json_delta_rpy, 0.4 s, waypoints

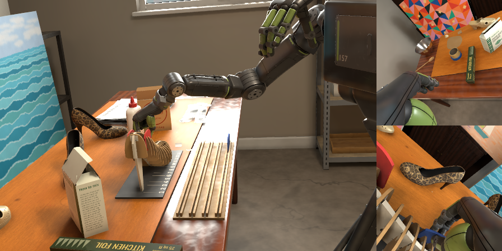R 594 -457 119, 5 -6 -100, 83 -55 8, 0, tips 14 39 124, 24 52 125, 6 53 125, -10 43 56, -22 42 51. L 443 184 484, 0 0 -100, -100 0 0, 96, tips 15 12 123, 21 -106 124, 4 -106 125, -13 -107 122, -28 -104 102. Base. Camera 967 943 625, -34 -89 -31, -92 38 -8

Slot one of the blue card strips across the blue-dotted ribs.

{"right": {"position": {"x": -0.6, "y": 0.3, "z": -3.7}, "rotation": {"roll": 0.0, "pitch": 0.2, "yaw": 0.0}, "thumb": {"thumb_x": 3.0, "thumb_y": 16.0, "thumb_z": -6.0}, "index": {"index_x": -2.0, "index_y": -8.4, "index_z": -3.5}, "middle": {"middle_x": -0.5, "middle_y": -7.6, "middle_z": -3.9}, "ring": {"ring_x": -0.1, "ring_y": 0.2, "ring_z": 0.0}, "little": {"little_x": 0.3, "little_y": 0.0, "little_z": -0.1}}, "left": {"position": {"x": 0.4, "y": -0.5, "z": -0.2}}, "base": {"forward": -0.3, "left": -0.4, "turn_left": 0.0}}
